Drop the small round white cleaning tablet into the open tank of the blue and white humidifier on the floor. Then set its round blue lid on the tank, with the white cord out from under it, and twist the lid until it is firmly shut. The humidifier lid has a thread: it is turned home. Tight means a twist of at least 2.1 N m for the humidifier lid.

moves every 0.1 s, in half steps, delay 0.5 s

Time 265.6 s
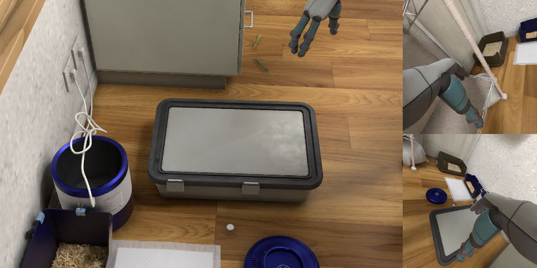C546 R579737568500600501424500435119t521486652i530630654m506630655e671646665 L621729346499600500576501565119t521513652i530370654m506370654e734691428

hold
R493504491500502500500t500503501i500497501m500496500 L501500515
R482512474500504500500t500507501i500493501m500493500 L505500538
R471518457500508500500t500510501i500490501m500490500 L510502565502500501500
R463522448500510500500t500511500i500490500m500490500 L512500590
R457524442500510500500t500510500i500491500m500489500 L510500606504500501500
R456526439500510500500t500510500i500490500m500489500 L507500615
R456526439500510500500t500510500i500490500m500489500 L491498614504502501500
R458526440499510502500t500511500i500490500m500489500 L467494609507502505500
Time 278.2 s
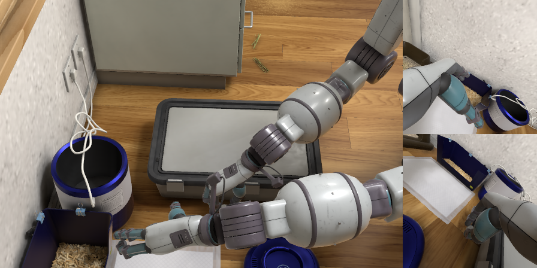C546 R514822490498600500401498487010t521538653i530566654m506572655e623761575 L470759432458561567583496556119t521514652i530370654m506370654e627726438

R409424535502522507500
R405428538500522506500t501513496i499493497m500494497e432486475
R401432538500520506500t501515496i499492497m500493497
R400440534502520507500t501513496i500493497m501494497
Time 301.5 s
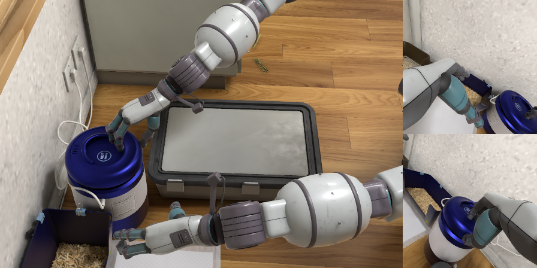C546 R452783513470595488411468466046t520524653i530589655m506592655e565717614 L470759432458561567583496556119t521514652i530370654m506370654e627726438

R500510500
R500510500
R500510500
R501508498
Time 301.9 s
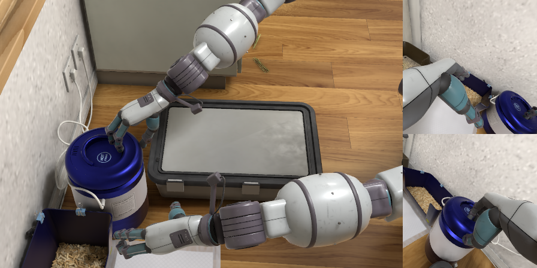C546 R451785513472595489411470466046t520524653i530589655m506592655e564717613 L470759432458561567583496556119t521514652i530370654m506370654e627726438

R500510500
R500514500
R500500500
Rt506544486
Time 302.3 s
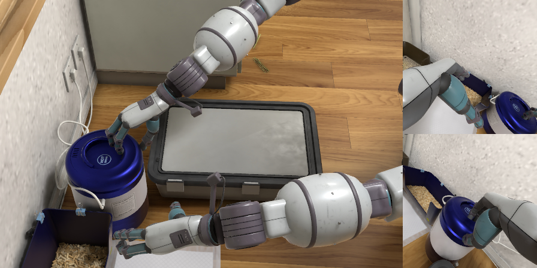C546 R451787514472595489411470466046t520524653i529589655m506592655e565718613 L470759432458561567583496556119t521514652i530370654m506370654e627726438

hold
hold
hold
hold
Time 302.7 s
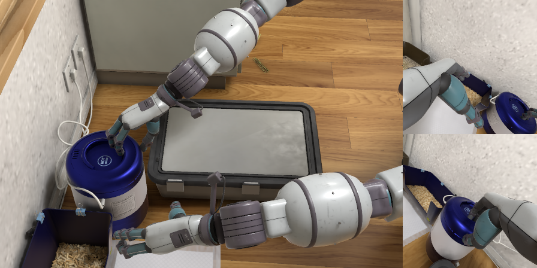C546 R451788513471595489411469466046t520524653i529589655m506592654e565719612 L470758432458561567583496556119t521514652i530370654m506370654e627726438

R500508500500500500500
R502516501
R503524497500506500500
R505534491500512500500
R509542486500520500500
R511550483500526500500
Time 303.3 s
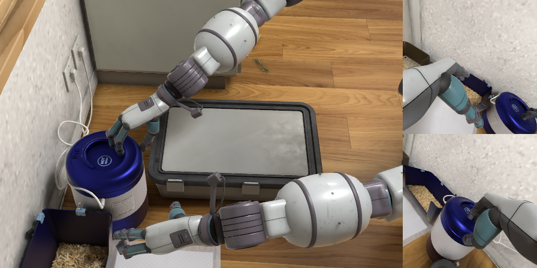C546 R451788513472595489411470466046t520524653i529589655m506592655e565719612 L470759432458561567583496556119t521514652i530370654m506370654e627726438

R510554478501530498500
R510556474501534496500
R508556473501534496500e524558417
R505556474501534496500e517548417
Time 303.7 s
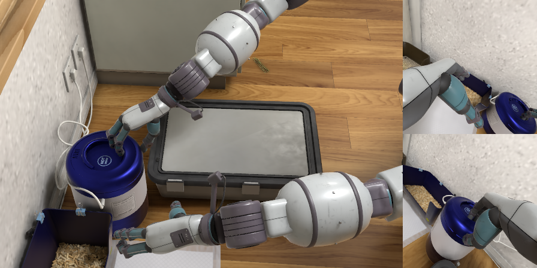C546 R452788512470595490410469471046t519524653i529589655m506592654e568724608 L470758432457561567583496556119t521514652i530370654m506370654e627726438

R503556474501534496500
R501556473501534496500
R501554475501534496500
R499554474501532496500
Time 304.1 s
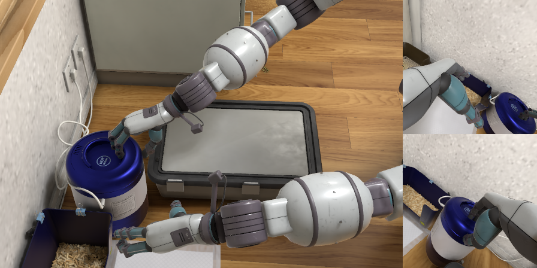C546 R453788508468595496406468492046t519525653i529590655m506593654e573736595 L471758432457561567583497556119t521514652i530370654m506370654e627726438

R498554476501528496500
R499554478501524496500
R500552487502514494500
R502552494502506494500
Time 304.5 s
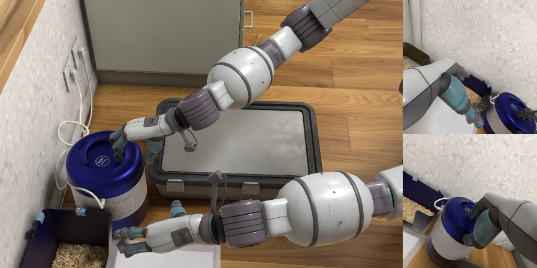C546 R453788504468595503406468512046t519525653i529590654m506593654e575741583 L471758432457561567583497556119t521514652i530370654m506370654e627726438

R503552497
hold
Rt508532492i501476494m500485497
R503544499500498494500t502511498i500492498m500495499
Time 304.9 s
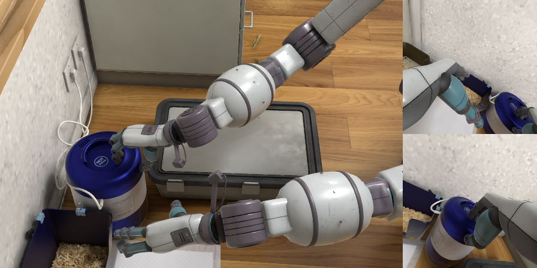C546 R452789500469594509411467532046t516526652i529590655m506595654e575745568 L471758432457561566583497556119t521514652i530370654m506370654e627726438

R502534501500496494500t500499500i500500501m500500501
R501522503500494494500i500499500m500500501e495496515
R501510504500494494500t500499500i500499500m501500500
R500502506500494494500t500499500i500499500
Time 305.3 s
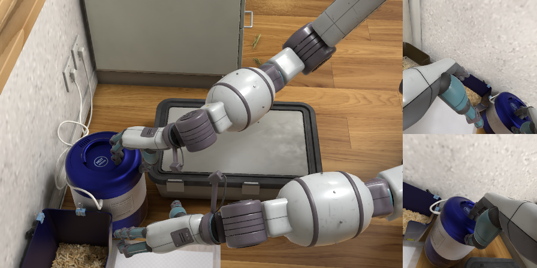C546 R452789499469594511412467534046t515526652i529590654m506595655e575745566 L471758432457561566583497556119t521514652i530370654m506370654e627726438

R500494506t499497500i500502500m500503500 L499502504
R498478506499496497500t502493500i501504500m500505500 L499504521e505504498
R499462504499494497500t504494501 L499506544502500501500e510508495
R497452503499488496500t505498501i501502500m500501500 L498510570e516510491
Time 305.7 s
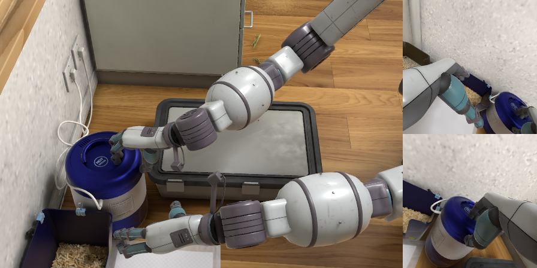C546 R452789499469595511411468531050t515524652i528593655m506597655e574744568 L470758432458561567583496556119t521514652i530370654m506370654e627726438

R494452504501480492500t504501501m500498500 L496512588501502503500e515508488
R476464515503466486500m500497500 L497516603503502503500e511504487
R456480527504454482500m500497500 L496516609506502502500e506500489
R438492537503446480500 L498518612e498496493
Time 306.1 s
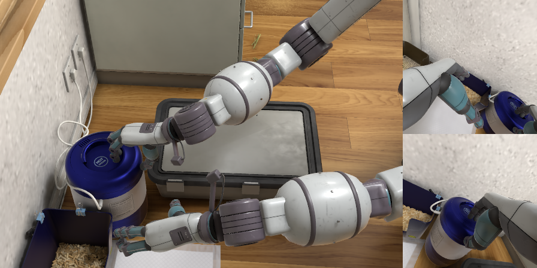C546 R452786500471595509409470528059t516519652i529596655m506600655e573744570 L470759435458561567583496556119t521514652i530370654m506370654e627727438

R429500542502440477500t501500500m500498500 L496516611504502501500e492492499
R424498545502440477500 L494516609503502503500e486488503
R425496547500442477500 L496514605504502501500e483486506
R430498540499444478500 L496516605504504501500e478486513
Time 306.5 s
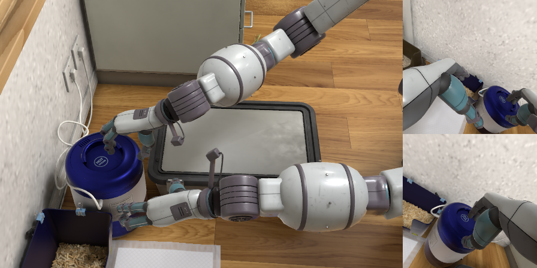C546 R449777502477597506403476510059t520519653i530597655m506599655e569739578 L469762454457560568583496556119t521514652i530370654m506370654e630728436

R438500537501450481500 L495516607504504501500e475486521
R454510526500464487500 L495518596504502501500e475484523
R473520516498482495500 L495516583e474484525
R489526507498494499500 L494520564502500501500e476486525
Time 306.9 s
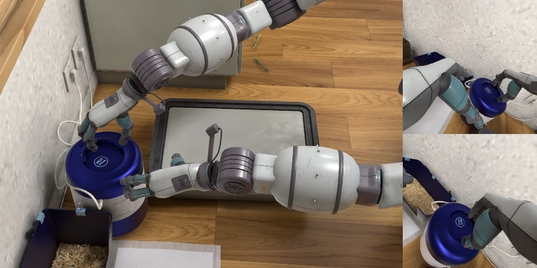C546 R436777510491600503405492469057t521519653i530597655m506597655e556723589 L469765478457557570584496555119t521514652i530370654m506370654e629727435

R497526503 L493524553e477486528
R500522500 L491528542e477484528
R500518500 L489530536e476484532
R502518501 L491530524e480486527
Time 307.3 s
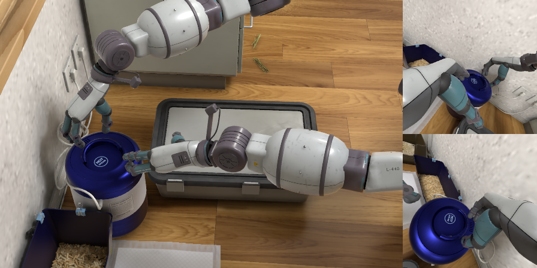C546 R425779517502600502419503441057t521519653i530597655m506597655e543710584 L468769501458555572585495553119t521514652i530370654m506370654e623724441

L495526513e488490517
L497522503
L499520502
R502516501m499501500 L499518502
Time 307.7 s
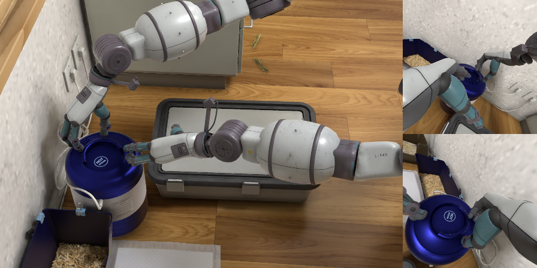C546 R424782518502600501420502441057t521519653i530597655m506597655e543711583 L467774510458554572585495553119t521514652i530370654m506370654e619721446

Lm497499500
L501514503
Ri501502500 Lm496498501
L502514501m495498501
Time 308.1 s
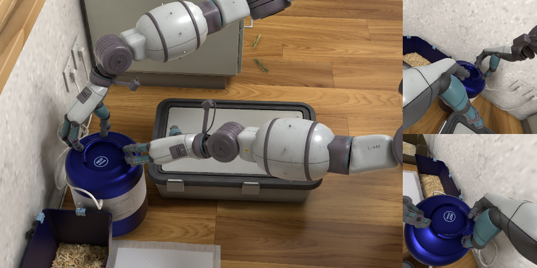C546 R424783518501600501420501441057t521519653i530596654m506596654e543712583 L466778512457554572585496553119t521514652i530370654m508370654e616720451

R504528501 L502528501
R504544501i501502501 L502546501m494498500
R506558502504504495500 L502560501
R508570503504508495500m500501501 L501568498m493496501
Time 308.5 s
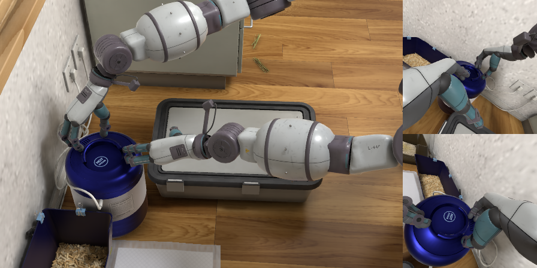C546 R424783518501600501420501441057t521519653i530596654m505597654e543712583 L466778512456554572584497553119t521514652i530370654m509370654e616720452

R512576507504512495500i500503501 L501570496m488494501
R517580511504516495500t501501500 L503570492503504486500m485492502
R521582512504520495500t503501501i499504501m500500501 L502568488m482490502
R492530499501498496500 L492524497501500496500t500499500i496503501m472500505
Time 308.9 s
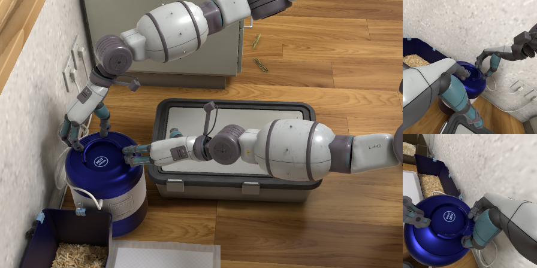C546 R423783518500600500419500442057t521518653i530595654m505597654e543712581 L465780512454554571584501554119t521514652i530370654m513374653e617721455

R487530495t507497501i499500500m500495500 L460494464i495507503m461527514
Rt508498501i499500500 L432472405509486482500i488525511m458544522
Rt509500501i500499500 Li487526510m457546521
Rt510500501i500498500 Li487523508m457548518
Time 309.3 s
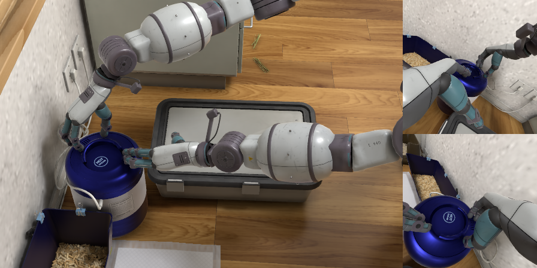C546 R425783518499600499414499448057t517522652i531598655m506601655e544713582 L468785513454552572585502553119t521514652i542365652m530359647e616722458

R501532496t512499501 L452486397i486523507m459554516
Rt513498501i499497500 Li486518505m460559515
R504532495t514498501m500501500 L454490398501494481500i485518504m461560512
Rt514498501i499497500 Li484516503m462561510
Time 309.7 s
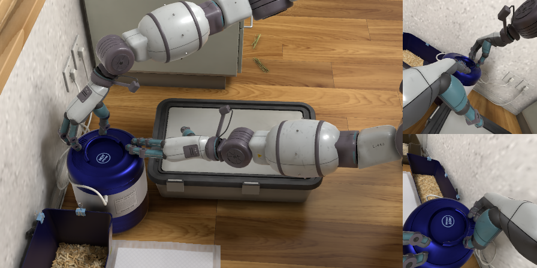C546 R423783518500600500416500446058t516519653i530599655m506597655e544712582 L472789525452549573586507551119t521513652i541361650m533338640e623730468

Rt515499501 Li484513502m463561508
Rt514500500i500498499 Li484507500m465558505
Rt512502500 Li485494497m469549500
Ri500502500 Li492484496
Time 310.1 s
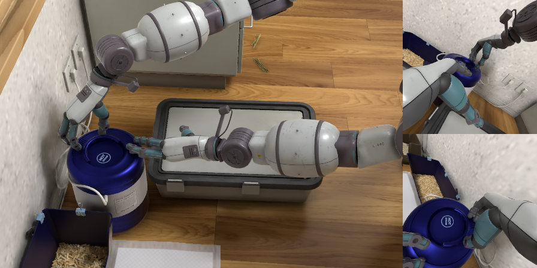C546 R423782518500600500416500445057t517519653i530598655m506596655e543712582 L471788524451547574585507552119t521513652i539373655m532344644e623730468

Rt502504499i500501500m500501500 Li504475496m480524497
Rt498509499i500498500m500499500 Li508473496m482522498
Rt498514499i500494500m500497500 Li508474495m483521498
Rt498516499i501493500m500496500 Lm483518499
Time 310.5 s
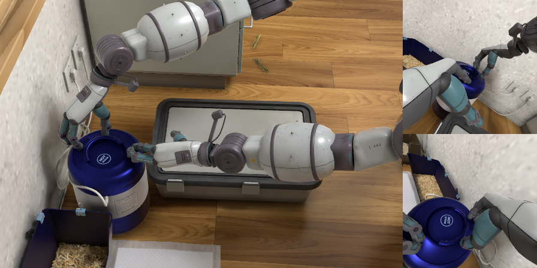C546 R423783518501600500416501446060t525514654i529594654m506596654e543712582 L465782514450549571585510552100t521512652i522400659m516384655e618724462

Ri501494500 Li502495499m482515499
R501530498501500498500t500513499i501496500m500499500 Lm481513500
R501530498t500510499i500499500m500502500 Lm481511499
Rt500507500i500501500m500503500 Lm480509500
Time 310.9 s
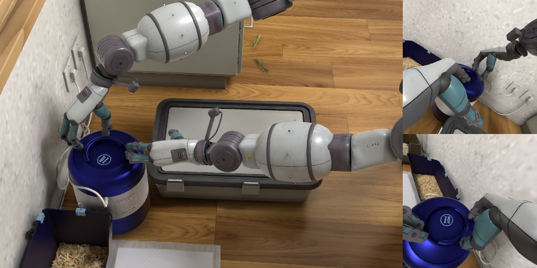C546 R423783518501600500416500446059t523515653i529593654m506595654e544712582 L464780514451549572585509551112t522513652i528376655m510384655e617722460

Rt500506500 Lm479506500
Rt500505500i501502500m500502500 Lm479504500
Rt500504500 Lm478502499
Rt500503500i501503501 Lm478500499
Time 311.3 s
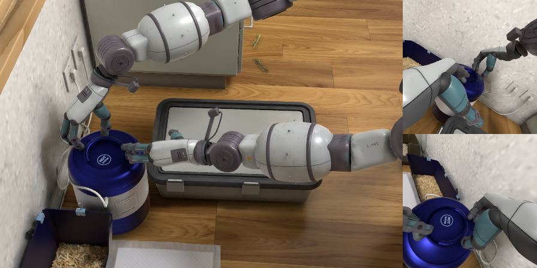C546 R423783518501600499416500446055t521517653i529592654m506593654e544712582 L465780514452549573585508551115t522513652i530371654m511383655e617723460

Lm477498499
Lm476497499
Rt500503500 Lm476495499
Lm475493499
Rt500502500 Lm475491499
